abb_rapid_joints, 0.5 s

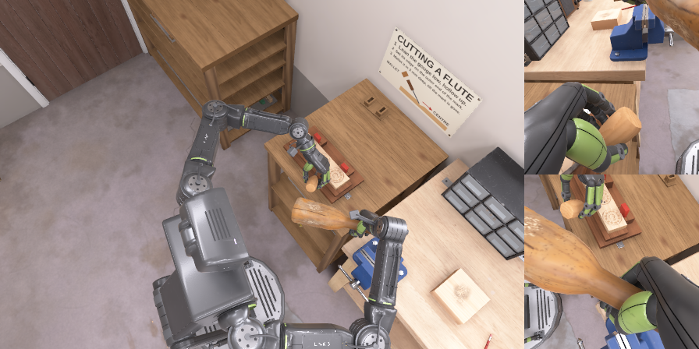R joints 84 26 -70 84 94 -88 12, 474 -46 1067, -42 -11 -90, 55 76 -35, 0, tips 14 46 120, 21 47 124, 3 44 121, -12 46 118, -27 54 108. L joints 67 62 -74 98 113 -56 -16, 454 197 977, -29 -30 -91, -67 74 -3, 32, tips 15 -22 124, 22 -70 125, 4 -69 125, -13 -64 122, -27 -66 109. Torso joints 464. Base. Camera 95 -264 2278, 14 39 -91, 93 -38 -2
T_ROB_R: MoveAbsJ [83.5,25.6,-69.9,84.2,94.2,-88.3,11.9], vmax, fine, tool0;
T_ROB_R: g_MoveTo 0.0;
T_ROB_R: Set_thumb [13.6,46.3,120.4];
T_ROB_R: Set_index [21.2,47.1,123.8];
T_ROB_R: Set_middle [3.5,44.0,121.2];
T_ROB_R: Set_ring [-11.9,46.4,118.3];
T_ROB_R: Set_little [-27.4,53.9,108.3];
T_ROB_L: MoveAbsJ [67.3,62.1,-73.6,98.1,113.0,-55.8,-16.3], vmax, fine, tool0;
T_ROB_L: g_MoveTo 32.2;
T_ROB_L: Set_thumb [15.3,-22.5,124.3];
T_ROB_L: Set_index [21.6,-70.5,125.4];
T_ROB_L: Set_middle [3.9,-68.8,124.9];
T_ROB_L: Set_ring [-12.9,-64.2,121.6];
T_ROB_L: Set_little [-27.3,-66.1,108.9];
Set_torso [464.5];
Set_base [0.0,0.0,0.0];

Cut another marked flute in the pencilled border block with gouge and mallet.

T_ROB_R: MoveAbsJ [83.3,25.7,-69.4,83.7,95.1,-88.3,11.5], vmax, fine, tool0;
T_ROB_R: Set_thumb [23.3,78.5,100.4];
T_ROB_R: Set_index [17.2,14.0,100.0];
T_ROB_R: Set_middle [5.4,38.8,117.2];
T_ROB_R: Set_ring [-11.9,46.3,118.2];
T_ROB_R: Set_little [-27.1,53.9,108.3];
T_ROB_L: MoveAbsJ [66.4,61.8,-72.1,95.2,117.5,-59.1,-21.0], vmax, fine, tool0;
T_ROB_L: g_MoveTo 17.0;
T_ROB_L: Set_thumb [19.5,-59.6,110.2];
T_ROB_L: Set_index [20.4,-49.6,119.4];
T_ROB_L: Set_middle [3.9,-58.8,121.0];
T_ROB_L: Set_ring [-13.0,-61.0,120.3];
T_ROB_L: Set_little [-27.2,-66.1,108.9];
Set_base [0.1,0.2,0.0];
